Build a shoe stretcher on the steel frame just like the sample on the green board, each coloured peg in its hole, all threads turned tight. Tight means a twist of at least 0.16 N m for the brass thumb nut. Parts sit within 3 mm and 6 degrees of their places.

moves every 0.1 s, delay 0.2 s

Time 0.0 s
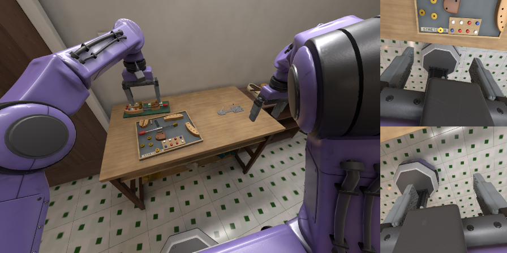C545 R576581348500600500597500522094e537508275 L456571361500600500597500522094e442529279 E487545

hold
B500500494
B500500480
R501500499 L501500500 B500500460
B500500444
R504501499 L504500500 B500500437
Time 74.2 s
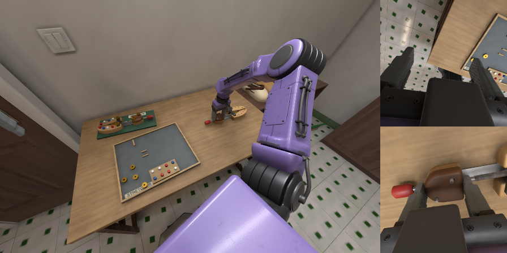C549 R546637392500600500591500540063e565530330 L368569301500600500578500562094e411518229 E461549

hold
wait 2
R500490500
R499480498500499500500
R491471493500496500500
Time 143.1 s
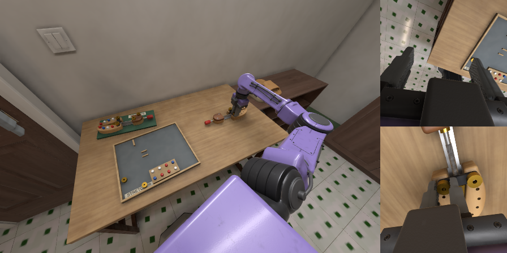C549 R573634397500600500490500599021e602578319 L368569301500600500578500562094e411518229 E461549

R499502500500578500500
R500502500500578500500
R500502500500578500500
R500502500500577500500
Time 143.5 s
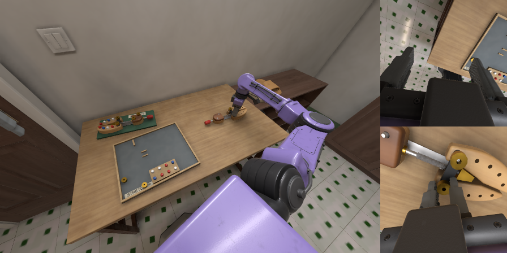C549 R573634397500600500570500571021e601577319 L368569301500600500578500562094e411518229 E461549

R500502500500577500500
R500502500500573500500
R500502500500566500500
R500502500500554500500
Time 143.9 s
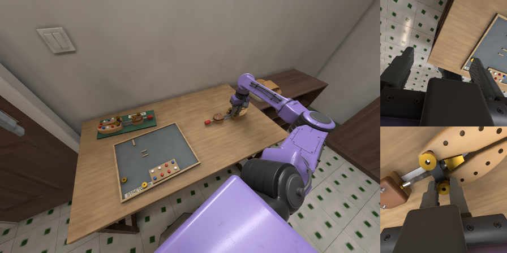C549 R573634397500600500600500493021e602576319 L368569301500600500578500562094e411518229 E461549

R500502500500542500500
R500502500500529500500
hold
R500502500500507500500
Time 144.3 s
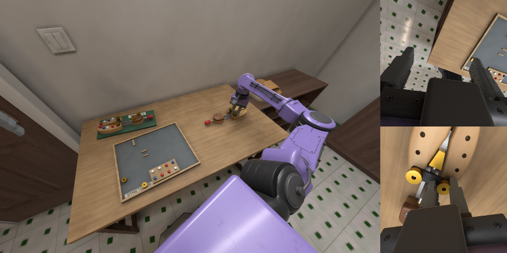C549 R573635397500600500582500443021e602576319 L368569301500600500578500562094e411518229 E461549

hold
hold
R500502500500501500500
hold
hold
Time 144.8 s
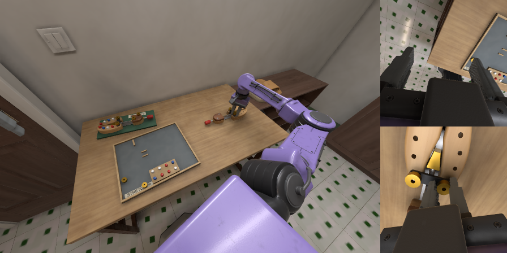C549 R573635397500600500579500438021e602576319 L368569301500600500578500562094e411518229 E461549

R500500500500500500500
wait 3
R500500500500500500510
R500500500500500500507
hold
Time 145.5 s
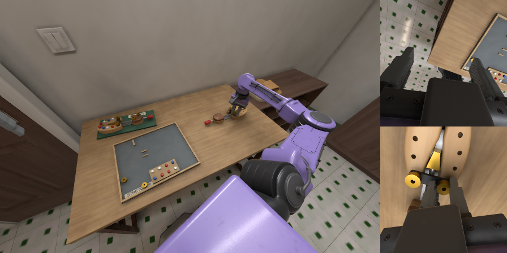C549 R572634397500600500578500438026e602576318 L368569301500600500578500562094e411518229 E461549

hold
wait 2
R500491500500500500503
R497483498500499500500
R480477486500493500500
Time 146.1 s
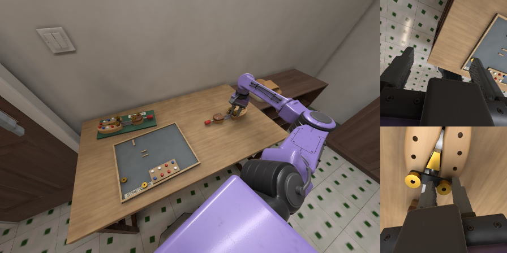C549 R573634397500600500578500438031e602576318 L368569301500600500578500562094e411518229 E461549

R460478472500486500500
R443484460500477500500
R435491455500470500500
R432497452499466500500
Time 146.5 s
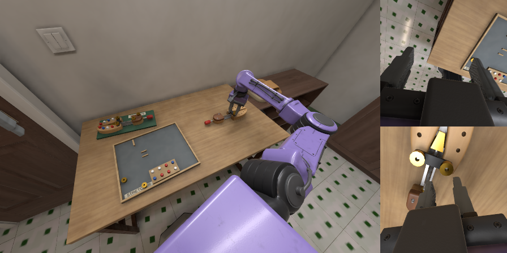C549 R563627391500600501585500448031e603577317 L368569301500600500578500562094e411518229 E461549

R430499451499463500500
R430500451499462500500
R430500450499460500500
R430501450499459500500
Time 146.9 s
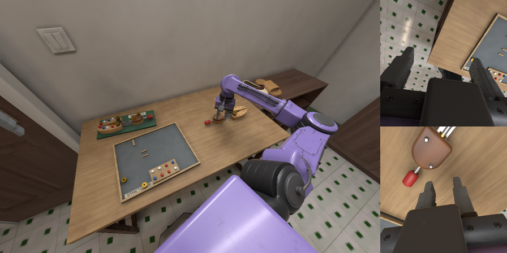C549 R540626376501600501599500485031e602576318 L368569301500600500578500562094e411518229 E461549

R430500450499458501500
R430501450499457501500
R430500450499456501500
R430500450499456501500
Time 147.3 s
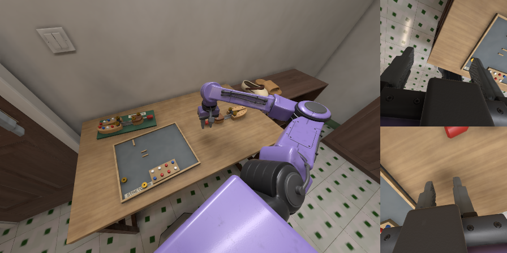C549 R518626360501600501595499531031e594568326 L368569301500600500578500562094e411518229 E461549

R430500450499456500500
R430501450499456500500e435469528
R429501450499456501500e430475524
R429501450499456501500e426481519
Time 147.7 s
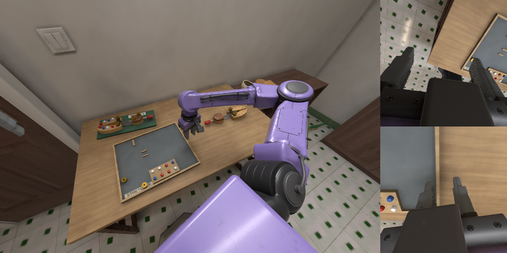C549 R495626344501600501569499572031e577555337 L368569301500600500578500562094e411518229 E461549

R429500450499456501500e424487514
R430500450499457501500e422492508
R430500450499458501500e421497502
R430500450499460501500e421501496
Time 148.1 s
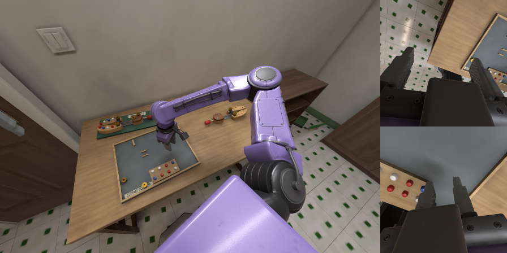C549 R472626329501600500527499596031e552550342 L368569301500600500578500562094e411518229 E461549

R429500450499461501500e422506490
R429501450500463502500e423510484
R430502450500464502500e426513478
R437506454500469501500e433516475
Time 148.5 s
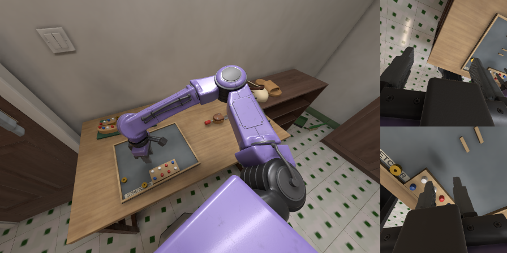C549 R450626313501600500483500599031e526550340 L368569301500600500578500562094e411518229 E461549

R446510460499474501500e444518475
R461515472499483501500e461518481
R475517482e475515487
R487514492e488511494
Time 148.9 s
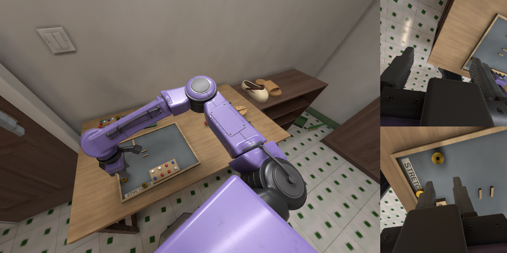C549 R431629300501600500454501589031e507556332 L368569301500600500578500562094e411518229 E461549

R495510496
hold
hold
hold
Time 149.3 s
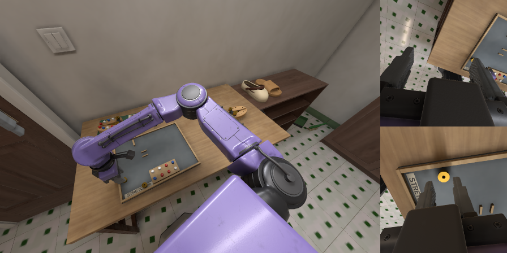C549 R428633298500600500451500587031e503558331 L368569301500600500578500562094e411518229 E461549

hold
R500510500
R500519500
R500526500500499500500
R500524501
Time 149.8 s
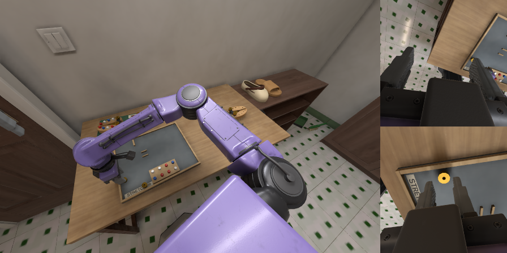C549 R428635298500600500451500587031e503560331 L368569301500600500578500562094e411518229 E461549

R500518500
R500511500e500509501
hold
R500502500
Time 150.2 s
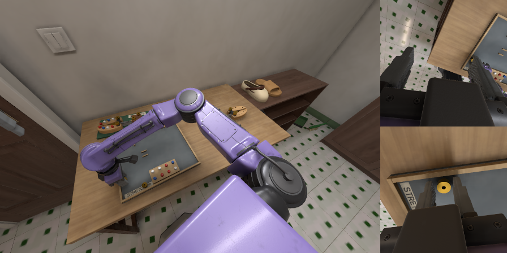C549 R428642298500600500451500587031e502563330 L368569301500600500578500562094e411518229 E461549

hold
hold
hold
R500500500500500500468
hold
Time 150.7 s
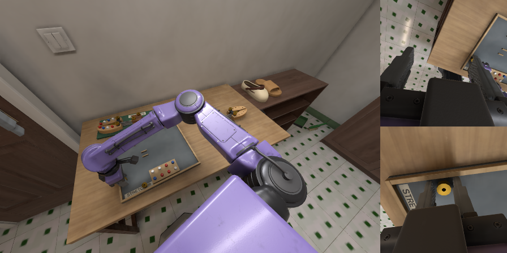C549 R428642298500600500451500587031e502564331 L368569301500600500578500562094e411518229 E461549

hold
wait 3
R500492500
R501483500
R504469503500498500500
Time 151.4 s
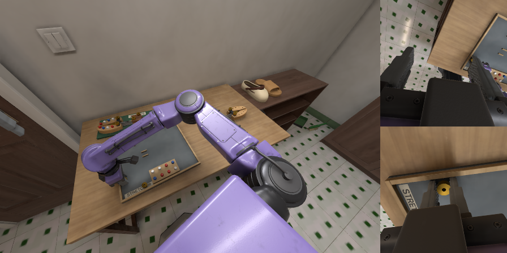C549 R428642298500600500451500587021e502564331 L368569301500600500578500562094e411518229 E461549

R511460508500495500500e516479508
R527459522500489500500e533481518
R544466535500484500500e552487527
R558479547500479499500e566495531
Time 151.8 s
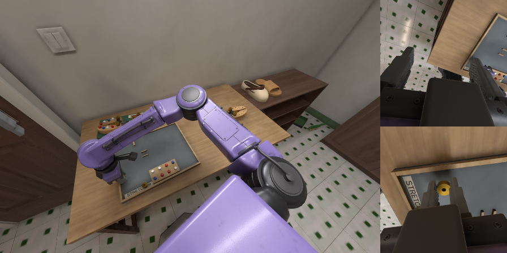C549 R430633300499600500448500585021e507558333 L368569301500600500578500562094e411518229 E461549

R565490552500477499500e573504529
R567497554500475499500e577510524
R568500554500474499500e578514517
R568501554501473499500e580516510
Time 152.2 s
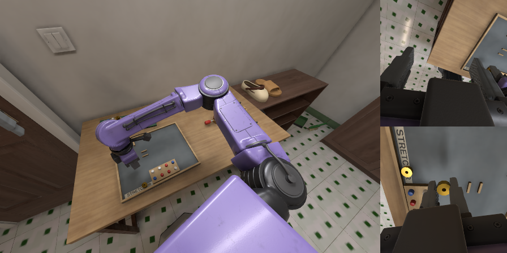C549 R447626314499600500430499572021e529557342 L368569301500600500578500562094e411518228 E461549

R569501554501473499500e578516502
R568501554501473499500e576515495
R568501554500472499500e572516489
R568501554500472499500
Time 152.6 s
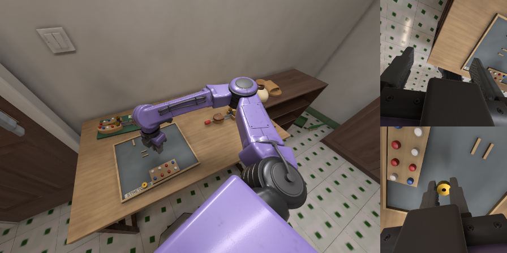C549 R469626331499600500412499548021e556563344 L368569301500600500578500562094e411518229 E461549

R569501554500472499500
R569501555501472499500
R569501555501472499500
R568501555501472499500
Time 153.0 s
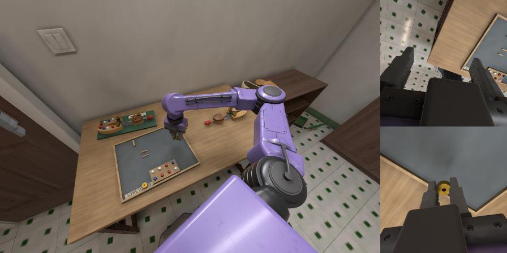C549 R491626349499600500402499519021e577567338 L368570301500600500578500562094e411518228 E461549

R568501554500473499500
R569501554500474499500
R569500554500474499500
R569500554501475499500
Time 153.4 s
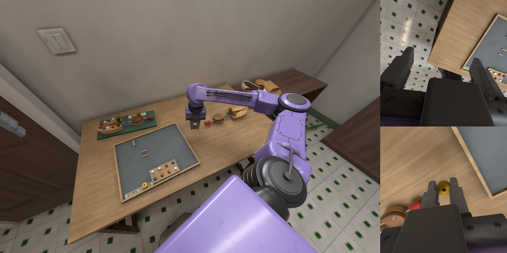C549 R513627366499600500401499487021e591569330 L368570301500600500578500562094e411518228 E461549

R567501553501477499500
R561503548501480499500
R553505542501484500500
R540508532501489500500
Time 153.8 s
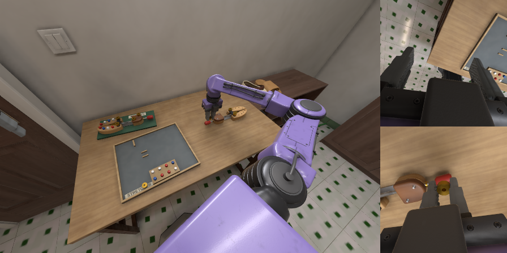C549 R535627383500600500408499461021e596570325 L368570301500600500578500562094e411518228 E461549

R528511522
R515510512
R507508505500500499500
hold
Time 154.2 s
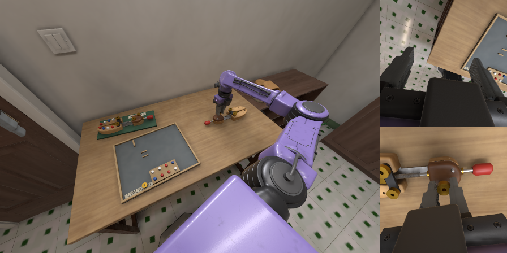C549 R548629394499600500413499450021e596570325 L368570301500600500578500562094e411518228 E461549

hold
hold
hold
R499500501
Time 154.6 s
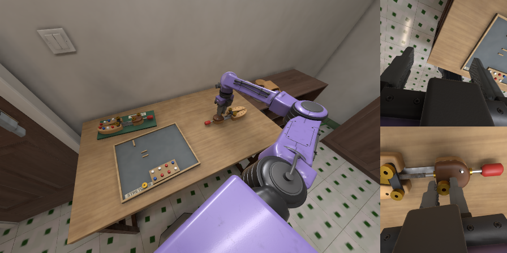C549 R549631394500600500413500450021e596571325 L368570301500600500578500562094e411518228 E461549

R498500502
R497501504
R497502504e496503504
R497502505e496503504
R497502505e496503503
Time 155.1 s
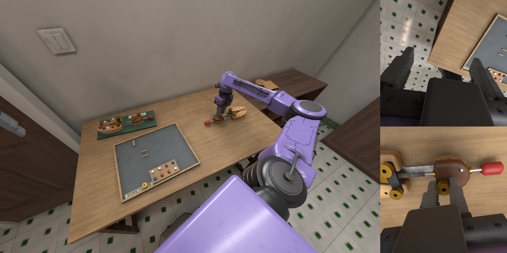C549 R548631395500600500413500450021e595570326 L368570301500600500578500562094e411518228 E461549

R497502504
R498503502
R499505501
R500506500
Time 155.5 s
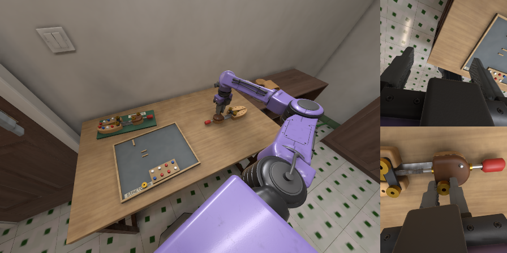C549 R547631397500600500413500450021e594570327 L368569301500600500578500562094e411518229 E461549

R500506500
hold
hold
hold
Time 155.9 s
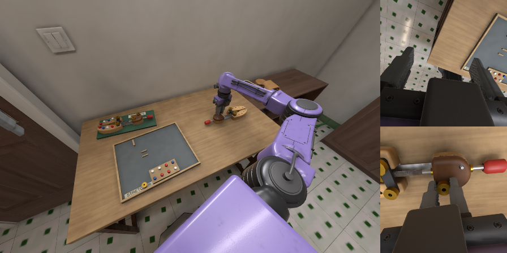C549 R547633397500600500413500450021e594570327 L368569301500600500578500562094e411518229 E461549

R500501500500523500500
R500501500500547500500
R500501500500567500500
R500501500500573500500
R500501500500574500500
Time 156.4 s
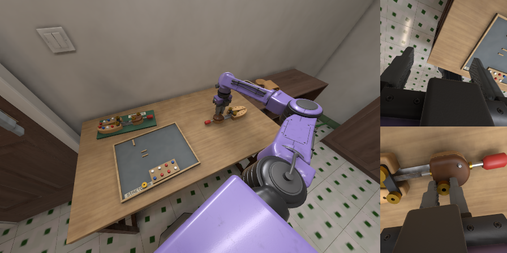C549 R547633397500600500403500476021e594570327 L368569301500600500578500562094e411518229 E461549

R500501500500574500500
R500501500500574500500
R500501500500574500500
R500501500500574500500
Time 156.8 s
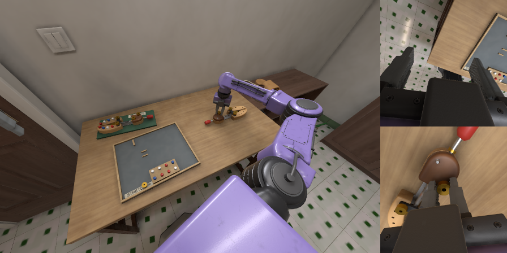C549 R547633397500600500417500556021e594570327 L368569301500600500578500562094e411518229 E461549

R500501500500575500500
R500501500500575500500
R500501500500575500500
R500501500500574500500
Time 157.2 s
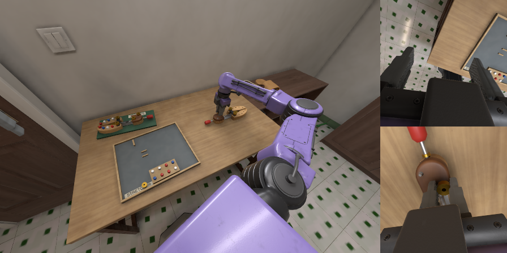C549 R547633397500600500487500599021e594570327 L368569301500600500578500562094e411518229 E461549

R500501500500574500500
R500501500500574500500
R500501500500574500500
R500501500500574500500
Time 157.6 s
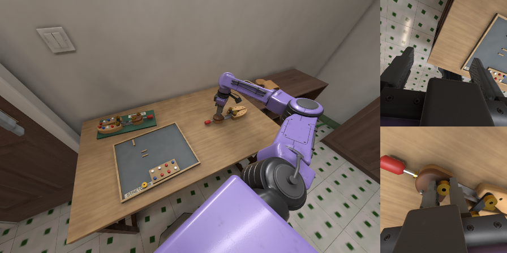C549 R547633397500600500565500576021e594569327 L368569301500600500578500562094e411518229 E461549

R500500500500575500500
R500500500500575500500
R500500500500575500500
R500500500500574500500e501503500 Le500499500
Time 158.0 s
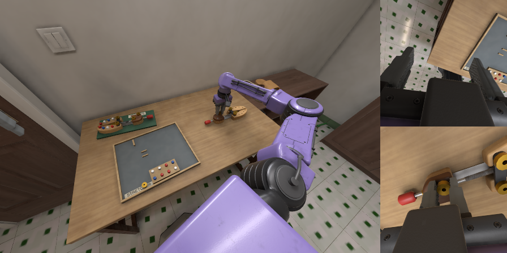C549 R547633397500600500600500503021e593569327 L368569301500600500578500562094e411518229 E461549

R500500500500574500500
R500500500500574500500
R500500500500570500500
R500500500500551500500
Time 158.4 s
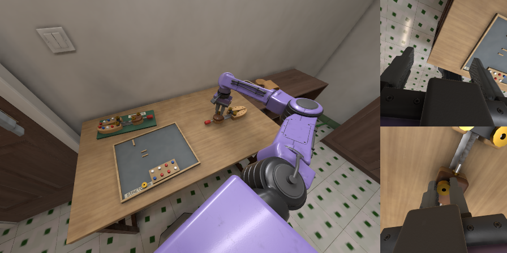C549 R547633397500600500569500427021e593570327 L368569301500600500578500562094e411518229 E461549

R500500500500529500500
hold
hold
hold
